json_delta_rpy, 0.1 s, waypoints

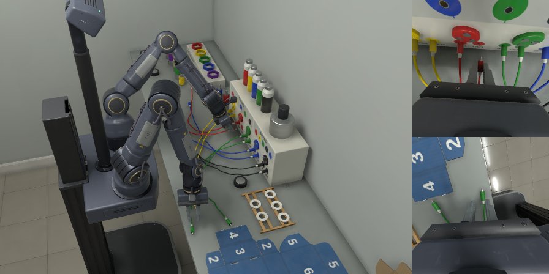R 259 -338 62, -5 -26 -97, -99 17 1, 21. L 577 130 60, 47 -1 -88, -3 -100 0, 12. Base. Camera 19 -1293 1301, 22 73 -65, 96 -29 0

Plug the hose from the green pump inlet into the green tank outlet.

{"right": {"position": {"x": -9.2, "y": -13.2, "z": -11.0}, "rotation": {"roll": -0.1, "pitch": -0.4, "yaw": -4.0}}, "left": {"position": {"x": 14.5, "y": 6.0, "z": -0.8}, "rotation": {"roll": 0.2, "pitch": 0.0, "yaw": 0.5}, "grip": 0.00}, "base": {"forward": 0.2, "left": 0.0, "turn_left": 0.0}}
